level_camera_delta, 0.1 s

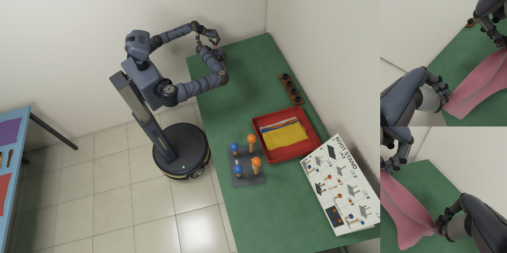R -58 1349 1364, 14 99 3, 92 -14 36, 0, tips 13 36 124, 23 45 124, 6 49 123, -10 43 56, -22 42 51. L -88 1348 1541, 14 99 3, -99 14 5, 0, tips 17 -45 122, 24 -52 124, 6 -52 124, -10 -43 55, -22 -42 51. Base. Camera 1489, -18 84 51, 98 21 0

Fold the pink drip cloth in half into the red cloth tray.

R512492501500499498500t503516494i497495497m500497499r500500500l501499501 L510493502501500498500t500491496i499505498m499506497r500500500l500500500 B500500500
